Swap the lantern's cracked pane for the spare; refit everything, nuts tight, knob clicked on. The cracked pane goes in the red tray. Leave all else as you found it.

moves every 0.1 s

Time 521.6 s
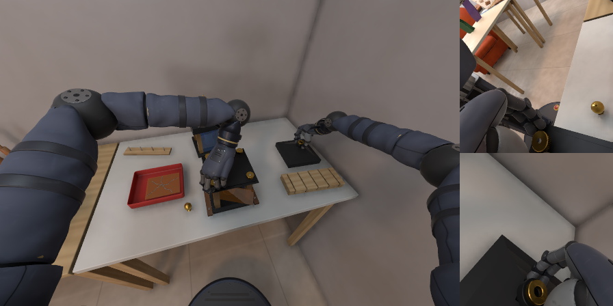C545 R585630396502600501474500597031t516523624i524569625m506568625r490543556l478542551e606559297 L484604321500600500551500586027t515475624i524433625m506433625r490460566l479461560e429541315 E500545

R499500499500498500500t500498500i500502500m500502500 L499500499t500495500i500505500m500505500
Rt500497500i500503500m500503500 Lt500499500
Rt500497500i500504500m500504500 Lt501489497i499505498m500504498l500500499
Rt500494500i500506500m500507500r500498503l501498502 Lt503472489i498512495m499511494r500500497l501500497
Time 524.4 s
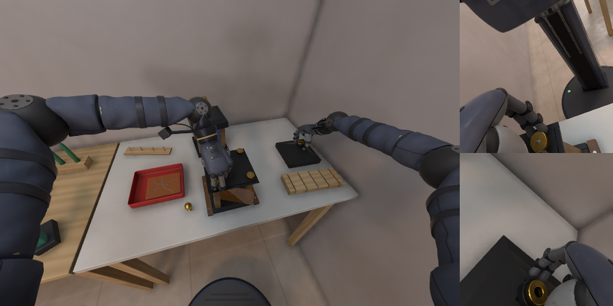C545 R585630396502600501473500596047t515516624i524577626m507578625r490540566l478539560e606560298 L484604321500600501444499583018t513471624i524439625m506437625r490457555l478457550e408541310 E500545

L500500500500446500500t507493499m500503499r500500501l501501501e461487477
L499500500500447499500t504494499i499502499r500501502l501501502
L499500500501448499500t503491498i499504499m500504499e473476475
L499500499501452499500t502490497i499505498m500504498
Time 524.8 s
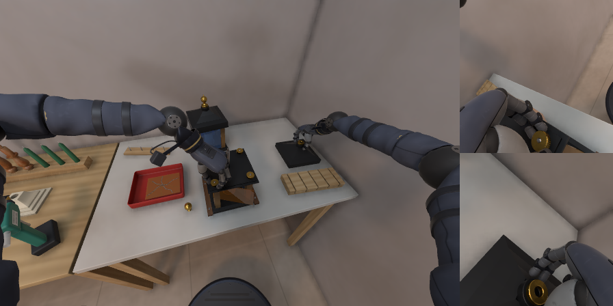C545 R585630396502600501473500596047t515516624i524577626m507578625r490540566l478539560e606560298 L485604321500600500402499520019t516471624i524437626m506437625r490458557l478458552e394533300 E500545

L500500499500457500500t502489497i499506498m500505498r500499499e499457481
L500501499500463500500i499507498l500500499
L500500499501474500500t503484495i498508497m500507497e523449487
L500500499501484500500t503480494i498510497m500509497
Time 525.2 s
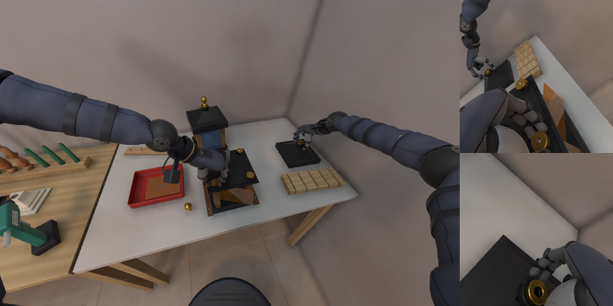C545 R585630396502600501473500596047t515516624i524577626m507578625r490540566l478539560e606560298 L485604321501600500404501473018t515471624i523438625m506438625r490457556l478458551e397515293 E500545

L500500499500489501500
L499500500500490501500t504479493m500509496e526471493
L499500500501490501500t504480494e525475493
L499501499501491501500t503483495i498509497m500508497e517484495
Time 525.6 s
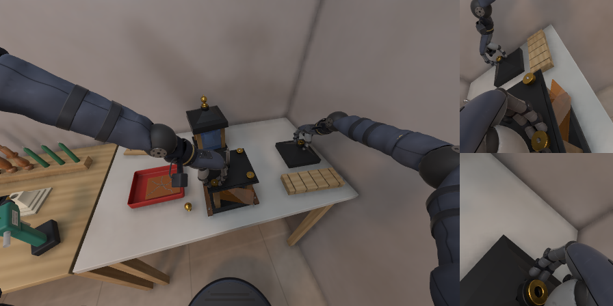C545 R585630396502600501473500596047t515516624i524577626m507578625r490540566l478539560e606560298 L484604321500600501409501459017t515470624i524438625m506438625r490457556l478458551e407503290 E500545

L500501498500491501500t503485495
L499501499499490500500t503486496i499508498m500506498
L499500500500489500500t504487496i499507498
L499500499500488501500t504486496m499507497
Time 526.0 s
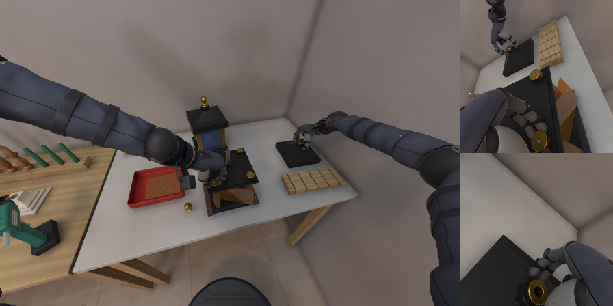C545 R585630396502600501473500596047t515516624i524577626m507578625r490540566l478539560e606560297 L485604321500600500416500446018t515470624i524438626m506437625r490457556l478458551e404505290 E500545

L499501499500478501500t503487496
L500501499500465501500
L499500500500456500500t502485496i499509497m500508497e510515517
L500500500500450500500t502484496
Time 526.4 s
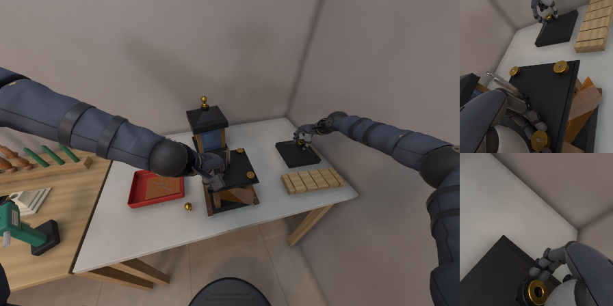C545 R585630396502600501473500596047t515516624i524577626m507578625r490540566l478539560e606560297 L485604321500600499453500412017t516470624i524437626m505438625r490457556l478458551e402514295 E500545

L500500500501447500500t502484495i498510496e545497522
L500500500501447501500i498510497
L500500500500447501500t502485495i498509497e554496516
L499500500500446501500t502484495
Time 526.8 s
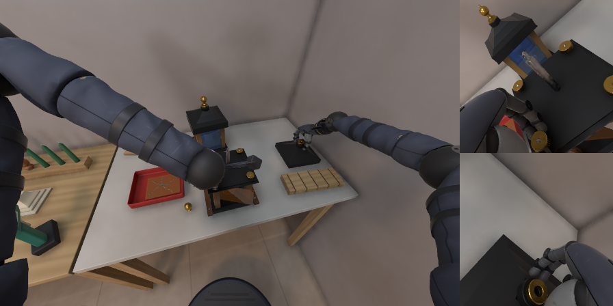C545 R585630396502600501473500596047t515516624i524577626m507578625r490540566l478539560e606560298 L484604321501600500529500404018t515471624i524438625m506438625r490457556l478458551e421513304 E500545

L499500500500446501500e546503511
L500500499499447500500t502482495
L500500499500447500500e531510508
L499501499500447500500
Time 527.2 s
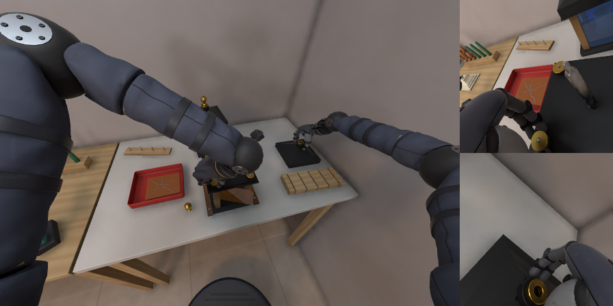C545 R585630396502600501473500596047t515516624i524577626m507578625r490540566l478539560e606560298 L484604321500600501588500453017t515470624i524438625m506438625r490457556l478458551e437515308 E500545

L499501499499449501500e529494497
L499501498498453501500t501484495e547465476
L500500499500458500500t501488497i499506498m500505498e555458465
L500499500501474500500t500496499i500502499m500501499e536476475
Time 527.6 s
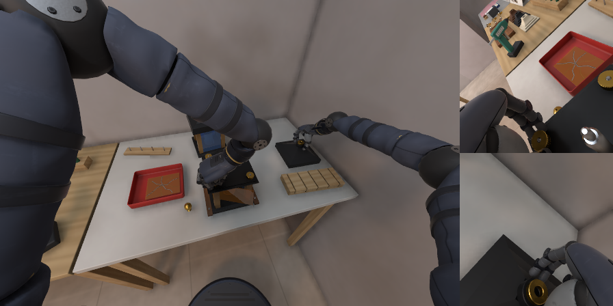C545 R585630396502600501473500596047t515516624i524577626m507578625r490540566l478539560e606560298 L484604321499600501599501516018t516470624i524437625m506438625r490457556l478458551e454506300 E500545

L499499500500490499500t500501500i500499500m500499500
Lt500502500i500498500m500498500
Lt500503500i499497500m500497500
Lt500504500i500496500m500496500
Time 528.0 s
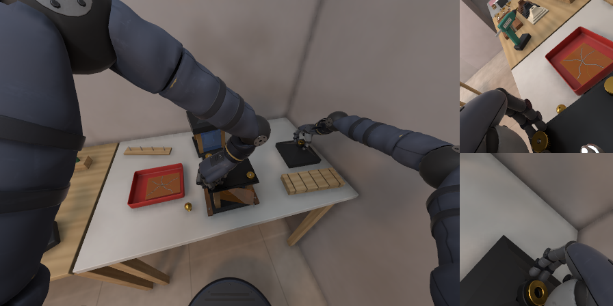C545 R585630396502600501473500596047t515516624i524577626m507578625r490540566l478539560e606560298 L484604321500600500598500520024t515474624i524434625m506435625r490457556l478458551e457504298 E500545

Lt500504500i500496500m500495500r500502503l500501504
Lt500502500i500497500r500503504l500501503
Lr500501505l501502506
Li500499500r500501503l500501503
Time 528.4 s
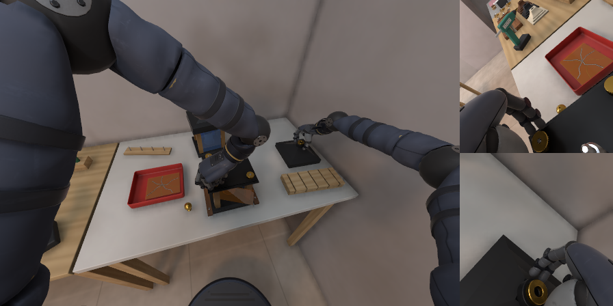C545 R585630396502600501473500596047t515516624i524577626m507578625r490540566l478539560e606560298 L484604321500600500598500519031t515477624i524431625m506431625r490459561l478460556e457504298 E500545

L500500500500504500500m501499500l500500503
L500500499500522501500r500500502l500500502e487504506
L500500499500541501500r500500502e469512516
L499500500500551500500e459517519
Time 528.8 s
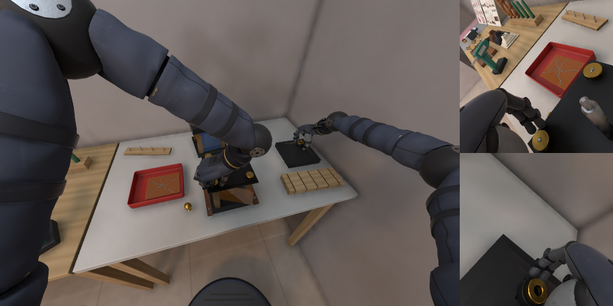C545 R585630396502600501473500596047t515516624i524577626m507578625r490540566l478539560e606560298 L484604321499600500598501479031t515477624i524430625m507430625r490460563l478461558e451507301 E500545

L499500501500553499500r500500502l501500501e455522518
L500500500500552499500r500500502e455521513
L501500500501552500500e454518508
L501500500501552500500r500500502
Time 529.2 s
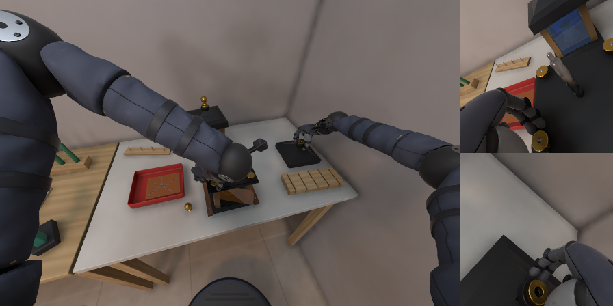C545 R585630396502600501473500596047t515516624i524577626m507578625r490540566l478539560e606560298 L484604321500600500555500416031t515477624i524430625m507430625r490460565l479460559e432515307 E500545

L500500500501552500500
L499500500500553500500e450501487
L499500500500553500500e447503483
L499500500500553499500e447505479
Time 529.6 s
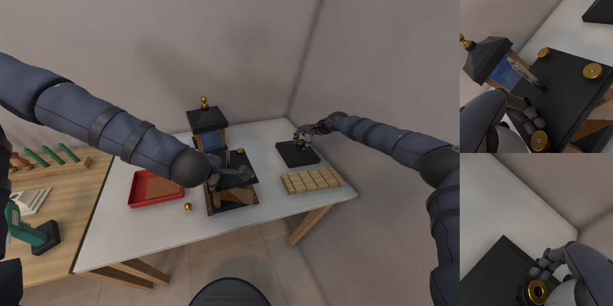C545 R585630396502600501473500596047t515516624i524577626m507578625r490540566l478539560e606560298 L485604321499600500480500402031t515477624i524430625m507430625r490460566l479460559e412516302 E500545

L500500500500551499500
L500500500500547500500
L499500501499542500500e482492482
L500500501499537499500
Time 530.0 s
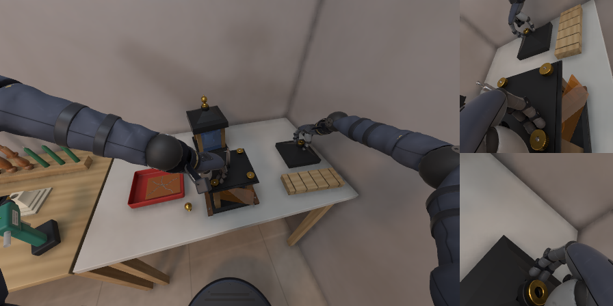C545 R585630396502600501473500596047t515516624i524577626m507578625r490540566l478539560e606560298 L485604321499600500428499431031t515477624i524430625m507430625r490460566l479460559e398516294 E500545

L500500501499529499500
L500499502500522499500
L500499502501520500500e494508501
L500500501501520500500e481532507
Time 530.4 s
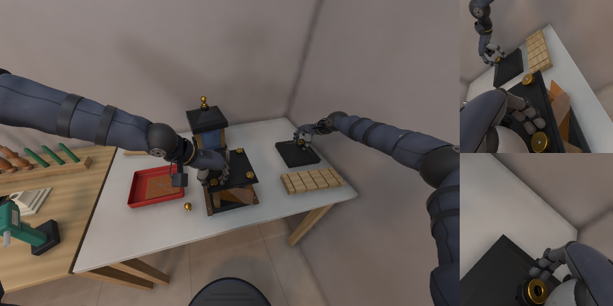C545 R585630396502600501473500596047t515516624i524577626m507578625r490540566l478539560e606560298 L484604321499600501406500465031t515477624i524430625m507430625r490460566l479460559e397513292 E500545

L499501500500522500500e475547509
L499500501499528500500e476558511
L499500500500535500500e485563513
L499500500500540500500e498555515
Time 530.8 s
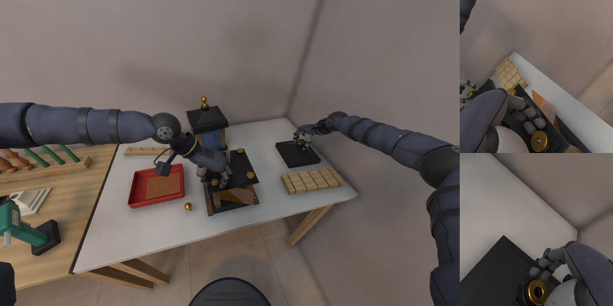C545 R585630396502600501473500596047t515516624i524577626m507578625r490540566l478539560e606560298 L484604321500600500400500508031t515477624i524430625m507430625r490460566l479460559e389536297 E500545

L500500500500546500500
L501500500500551500500
L501500500500553500500e536514525
L501500500500553500500
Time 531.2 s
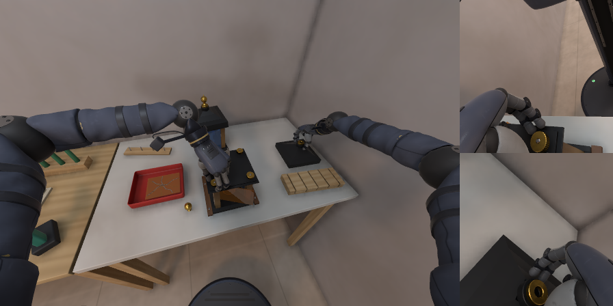C545 R585630396502600501473500596047t515516624i524577626m507578625r490540566l478539560e606560298 L484604321501600500431500573031t515477624i524430625m507430625r490460566l479460559e398548306 E500545

L501500500500553501500e544501522
L500501500501554501500e545497519
L500500501501554501500e546493516
L500500501501553501500t500495500i500504500m500505500e542493512
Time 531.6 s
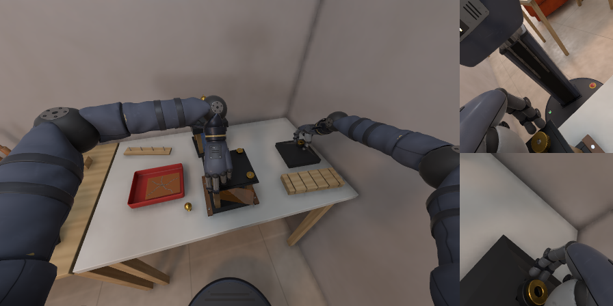C545 R585630396502600501473500596047t515516624i524577626m507578625r490540566l478539560e606560298 L484604321501600499503501600031t515476624i524430625m507430625r490460566l479460559e416549314 E500545

L500500500501553502500e541482508
L500500500501545502500t500495500i500504500m500505500e532480504
L500499501501525501500t500497499i500501500m500501500
L499500500501508501500t501482495i499507498m499506497r500500498l500500499
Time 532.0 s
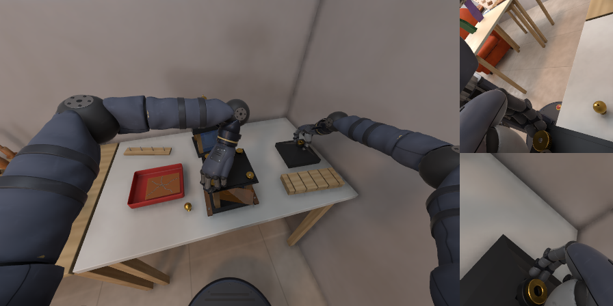C545 R584630396502600501473500596047t515516624i524577626m507578625r490540566l478539560e606560298 L484604321501600499551500586022t516472624i524435625m507435625r490460566l479460559e428544316 E500545

Lt503467487i498514495m499513494r500500497l500500497
L499500500t505460480i497518493m499517491
L499500499501492501500t504462481m499515493r500500497
L499500499501472500500t504463482i498518493m499516493r500500497l501499498
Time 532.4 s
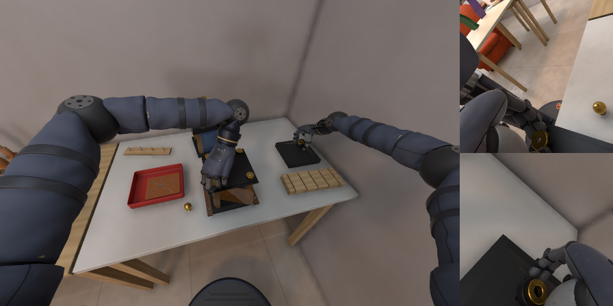C545 R585630396502600501473500596047t515516624i524577626m507578625r490540566l478539560e606560297 L484604321500600500544500590016t516469624i523437624m505438623r491460563l479460556e428544316 E500545

L499500498501455500500t504467485i498517494m500514494l501499498e470501494
L499500498501447500500t503470487i498514495m501512495r499500497l500499498
L499500498500446500500t503476491i497510497m501509497l500500498e459499488
L499500499500446500500t503483494i498507498m500506498r500500497l500500498
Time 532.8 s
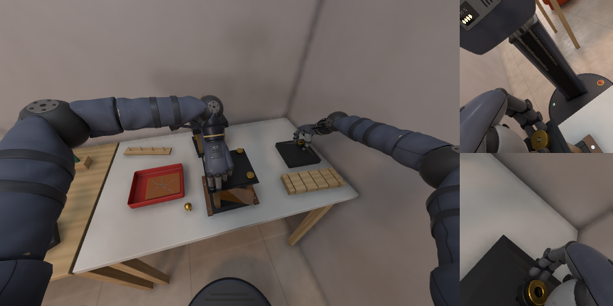C545 R585630396502600501473500596047t515516624i524577626m507578625r490540566l478539560e606560297 L485604321500600500471500596017t514469624i524437624m506438624r490460559l479459553e414544312 E500545

L499500499500446500500t503488496i499504499m500503499r500499497l500499498e456494481
L499500499500446500500t503491498i499503500m500502500l500499498
L499500499500446499500e460487475
L500500499501446499500t504485496i499506498m500506498r500499499
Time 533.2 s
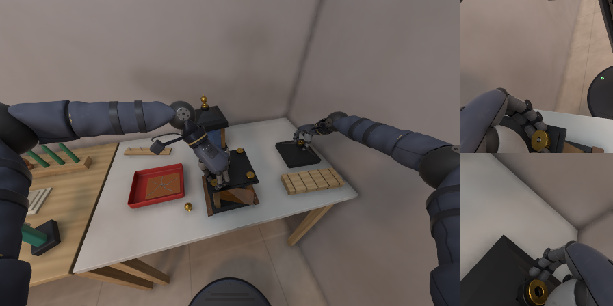C545 R585630396502600501473500596047t515516624i524577626m507578625r490540566l478539560e606560298 L484604321500600500412500548019t514470624i524436625m506437625r490459557l478458551e397541304 E500545

L500500499501449500500t504483495i499507498e473474475
L500500499500456499500t504484496r500498499
L500500499500462499500e498461484
L501500499500466499500t504485496e512449486
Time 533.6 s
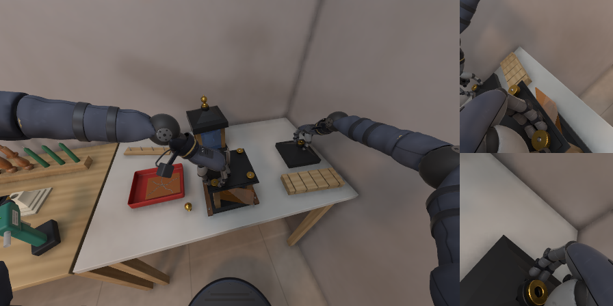C545 R585630396502600501473500596047t515516624i524577626m507578625r490540566l478539560e606560298 L484604322500600500401500488018t515470624i524437625m507437624r490457556l478458551e391529296 E500545

L501500499500474500500t503487496i498506498m499505498
L501500499500480500500t503489497i499504499m499503499
L500501499500482500500t503490497
L500500499500483500500e526466492
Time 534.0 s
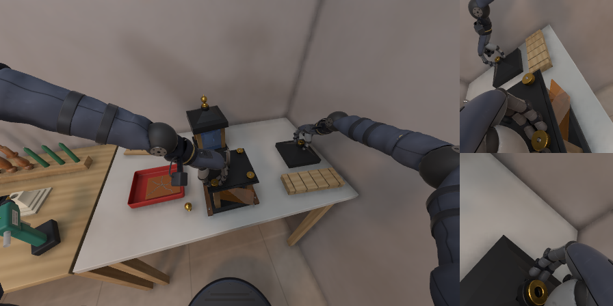C545 R585630396502600501473500596047t515516624i524577626m507578625r490540566l478539560e606560298 L484604321500600500409500459018t515470624i524436625m506437624r490457556l478458551e400510292 E500545

L500500498500484500500t503488496i499505498e508489497
L500501499500483500500t504486496i498506498m500505499e490513504
L500501499500474500500t504484495i498507498m500506498e478536512
L500500499500463500500t505480493i498509497m500508497e483543517
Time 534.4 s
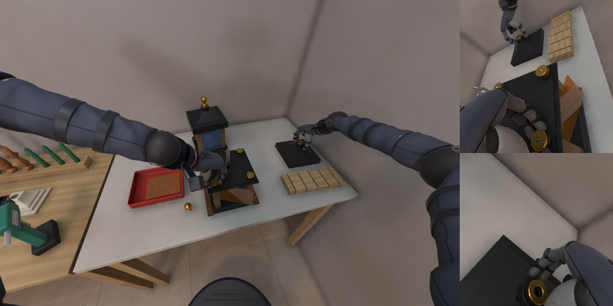C545 R585630396502600501473500596047t515516624i524577626m507578625r490540566l478539560e606560298 L484604321499600500427499432018t515469624i523436625m505437625r490457556l478458551e398514293 E500545

L500500500501455499500t504480493
L501500500501450500500i499511497
L501500500501448500500t502480493e545496524
L501500500500447500500
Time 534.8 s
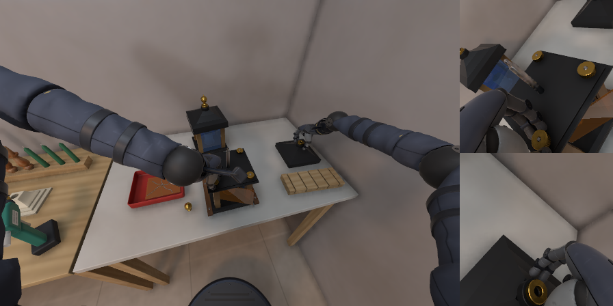C545 R585629396502600501473500596047t515516624i524577626m507578625r490540566l478539560e606560298 L484604321500600500481500402017t516469624i524436625m505438624r490457556l478458551e406520302 E500545

L501500501500447500500e555495519
L500500501500446500500t503482494i498509497m500506498
L500500500500446501500t503483495i498508497
L500500501500446501500t503484495m500505498e540506510
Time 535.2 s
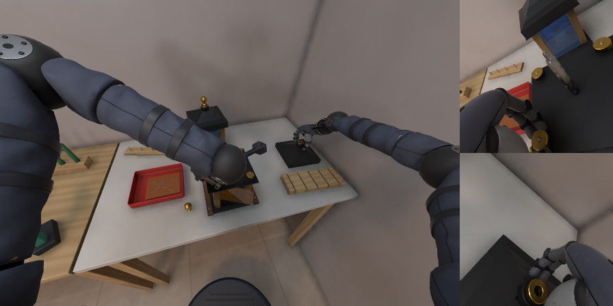C545 R585630396502600501473500596047t515516624i524577626m507578625r490540566l478539560e606560298 L484604321500600500563500422018t516470624i524436625m506438624r490457556l478458551e426521309 E500545

L500501501500447501500t503485496i499507498e537500505
L499500500500447500500
L499500499500452501500t503483495i499508498e529488495
L499501500499463501500e539463480
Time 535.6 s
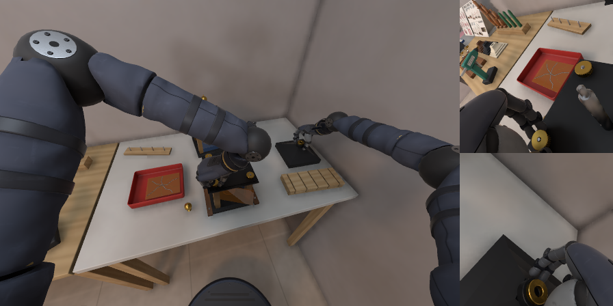C545 R585630396502600501473500596047t515516624i524577626m507578625r490540566l478539560e606560297 L485604321500600500598500483018t516470624i524437625m506438624r490457556l478458551e440519309 E500545

L499500500500472500500t502484495i498507498m501504499e543455471
L499500500501475500500t502485496e539466472
L499500500500477500500t501489497i499505498m500503499e532479478
L499500501500485500500t500496499i500502499m499501499
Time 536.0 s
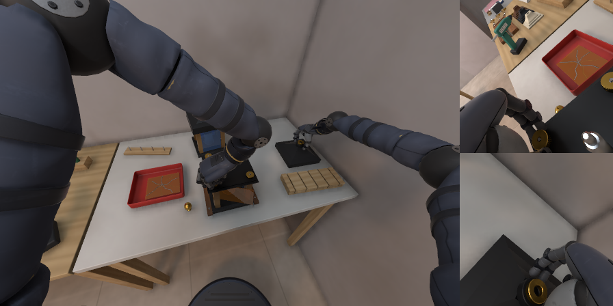C545 R585630396502600501473500596047t515516624i524577626m507578625r490540566l478539560e606560298 L484604321500600500598500517018t516470624i524436625m506437624r490457556l478458551e456505299 E500545

Lt500501500i501500500m499500500
L498499500t500502500i500498500m500498500
Lt501503500i500497500m500497500
Lt501503500i500496500m500496500
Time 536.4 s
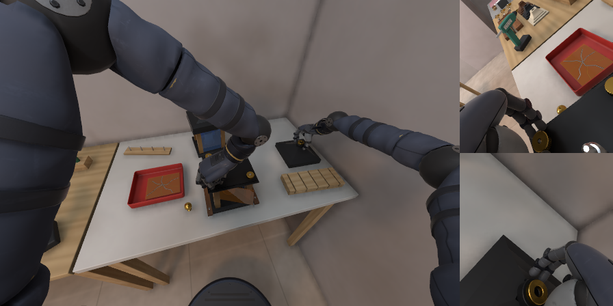C545 R585629396502600501473500596047t515516624i524577626m507578625r490540566l478539560e606560298 L484603321500600500598500519025t515474624i524434625m506435624r490457556l478458551e457504298 E500545

hold
hold
L500500500500504499500t500501500i500499500m500498500r500502503l500501501
L500500499500522500500t499501500r500502506l500502505e486503506
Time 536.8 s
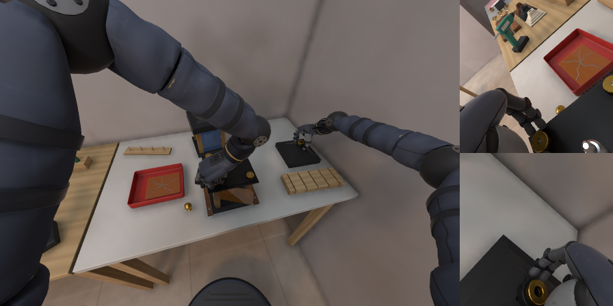C545 R585630396502600501473500596047t515516624i524577626m507578625r490540566l478539560e606560298 L484603321500600500599500514029t516475624i524431625m506432624r490458558l478459552e457504298 E500545

L500500499500541500500m501498501r500501504l500501504e470512515
L499501500500551500500i500499500r500501502l500501503e461517518
L499501501500552500500r500500502l500500502e457520517
L500500500500552500500e455522514
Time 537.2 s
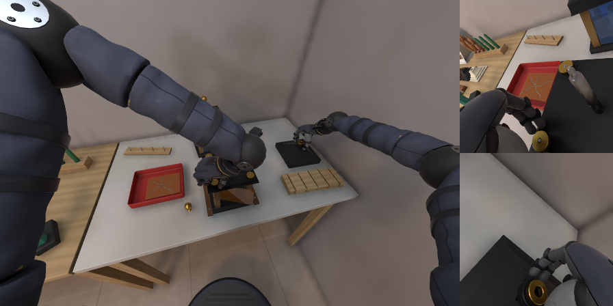C545 R585630396502600501473500596047t515516624i524577626m507578625r490540566l478539560e606560298 L484604321500600499583500444030t515476624i524430625m506430625r490459562l478460556e442510305 E500545

L501500500500553500500r500500502l501500502e452522510
L501500500501553499500r500500502e451515502
L500500500501552499500l500500502
L499500500500552500500r500500502l500500502
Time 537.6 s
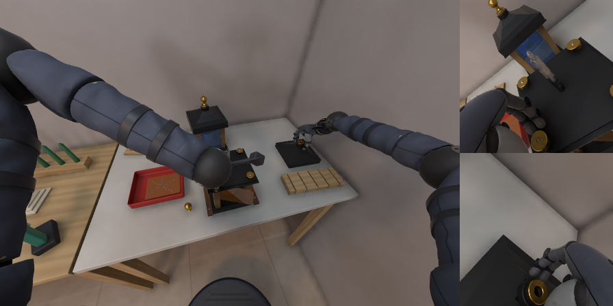C545 R585630396502600501473500596047t515516624i524577626m507578625r490540566l478539560e606560298 L484604321500600500529500404030t515476624i524430625m507430625r490459564l479460558e421517306 E500545

L499500500500552500500e446505483
L499500500500553500500
L500500500500552500500r500501501e453507478
L500500500500547499500e465501479
